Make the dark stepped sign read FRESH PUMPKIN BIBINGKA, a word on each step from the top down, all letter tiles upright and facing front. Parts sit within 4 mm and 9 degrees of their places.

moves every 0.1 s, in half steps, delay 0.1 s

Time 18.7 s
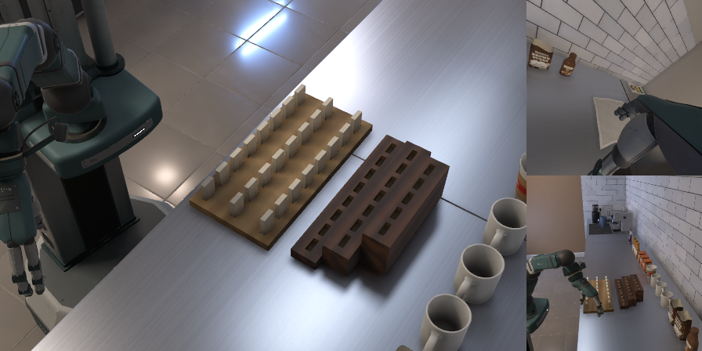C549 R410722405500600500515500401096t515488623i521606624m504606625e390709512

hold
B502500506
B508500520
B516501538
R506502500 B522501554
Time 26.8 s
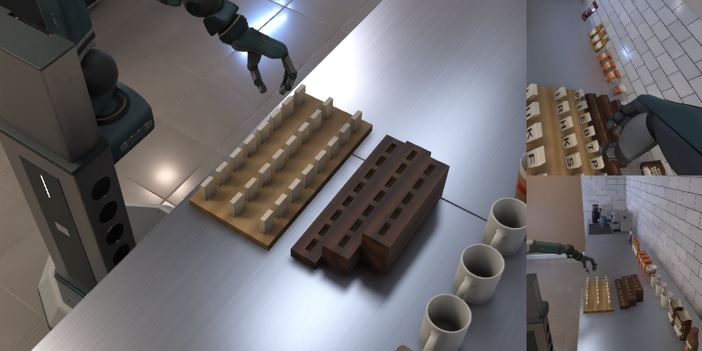C549 R498755527509596473598487487026t515526625i524567625m506567625e385696577

R463522433498516501500
R475514456498510501500
R488506477498506501500
R494502490
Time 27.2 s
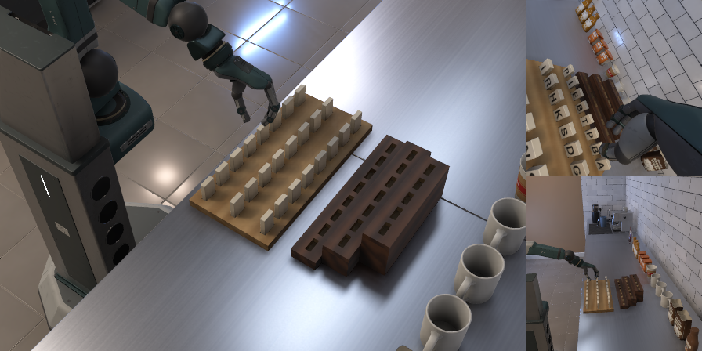C549 R491760513506595470596486475026t515526625i524567626m506567625e385696578

hold
R499500498
hold
hold
hold
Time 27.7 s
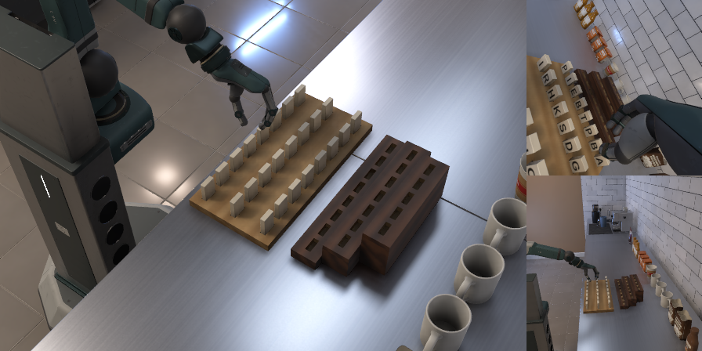C549 R490761512505595470596487474026t515526625i524567626m506567625e386696578

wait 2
Re504488498
R500502500e505482496
Re507470495
Re508466494
Re508470494
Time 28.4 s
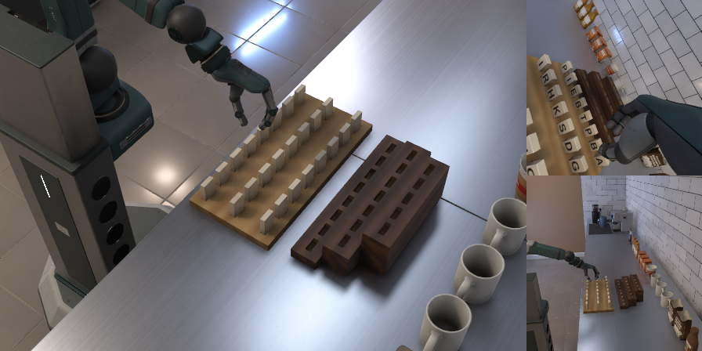C549 R490761512505595470596487474026t515526625i524567626m506567625e386693578

Re507470495
Re507468495
Re508468494
Re508468494
Re508468494
Re508468494
Re508468494
Re508468494
Re508468494
Re508468494
Re508468494
Re508468494
Re508468494
Re508468494
Re508468494
Re508468494
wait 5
R500502500e504488498
Re505480496
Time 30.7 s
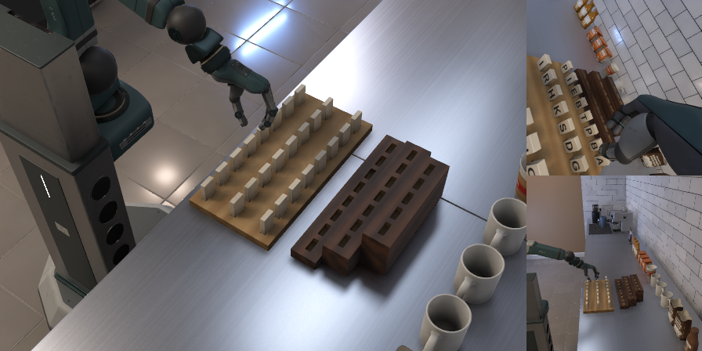C549 R490761512505595470596487474026t515526625i524567626m506567625e386693578

Re505476496
Re507472495
Re507468495
Re507468495
Re508468494
Re508468494
Re508468494
Re508468494
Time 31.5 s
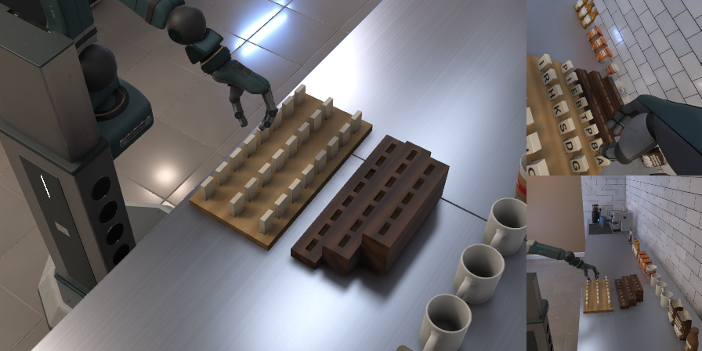C549 R490761512505595470596487474026t515526625i524567626m506567625e387692578

Re508468494
Re508468494
Re508468494
Re508468494
Re508468494
Re508468494
Re508468494
Re508468494
Re508468494
Re508468494
Re508468494
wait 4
R500502500e502492499
Re504484498
Re505480496
Re507474495
Re508468494
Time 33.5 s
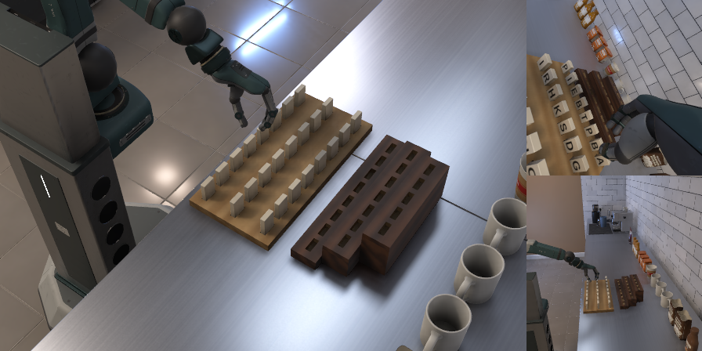C549 R490761512505595470596487474026t515526625i524567626m506567625e387691578

Re508468494
Re508468494
Re508468494
Re508468494
Re508468494
Re508468494
Re508468494
Re508468494
Re508468494
Re508468494
Re508468494
Re508468494
Re508468494
Re508468494
Re508468494
Re508468494
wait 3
R500494500e500494500
R500482500e500482500
R500470500e500470500
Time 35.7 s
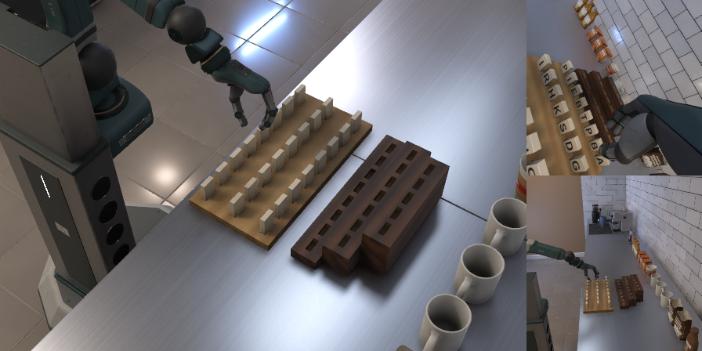C549 R490760512505595470596487474026t515526625i524567626m506567625e387689578

R500460500e500462500
R500452500e498458501
R500448500e498458501
R500454500e500458500
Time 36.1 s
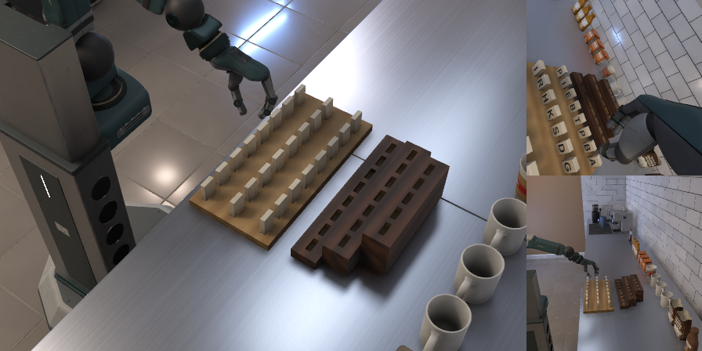C549 R490751512505595470596487474026t515526625i524567626m506567625e387683578

R500456500e500458500
R500458500e500458500
R500458500e500458500
R500458500e500458500
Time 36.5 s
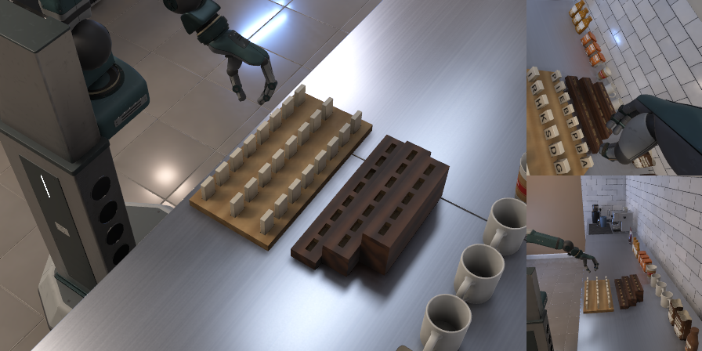C549 R490741512505595470596487474026t515526625i524567626m506567625e386672578

R502460499e502458499
R502460499e502458499
R500460500e500458500
R500458500e500458500
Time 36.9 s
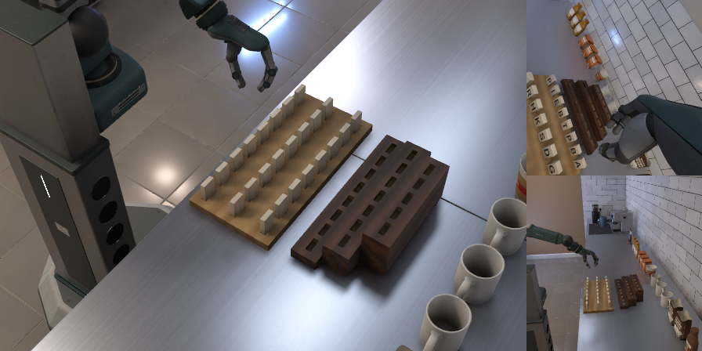C549 R490733512505595470596487474026t515526625i524567626m506567625e386665578

R500458500e500458500
R500458500e500458500
R500458500e500458500
R500458500e500458500
